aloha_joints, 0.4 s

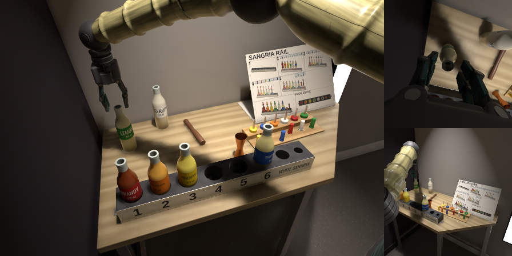R joints 113 -12 32 44 -25 -72 50, 949 148 219, 0 0 -100, -30 -95 0, 54. Torso joints 603. Camera 208 276 623, 68 -40 -61, -55 -84 -6
[1.980, -0.218, 0.551, 0.773, -0.441, -1.263, 0.870, 0.48, 0.603]

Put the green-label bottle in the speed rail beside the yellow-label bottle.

[1.955, -0.222, 0.537, 0.783, -0.443, -1.227, 0.872, 0.39, 0.603]
